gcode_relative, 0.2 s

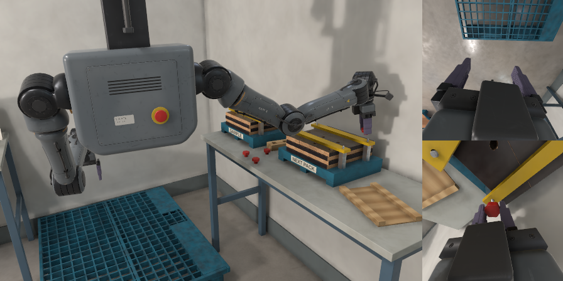R 94 -911 1050, 3 -20 -98, 92 -37 11, 32. L 525 213 848, 0 0 -100, 0 -100 0, 94. Base. Camera -973 68 1501, 90 -27 -34, -30 -95 -5

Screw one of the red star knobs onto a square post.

T1 G91 G1 X0.2 Y-0.5 Z0.5 A-0.1 B0.0 C-0.1 S22.1
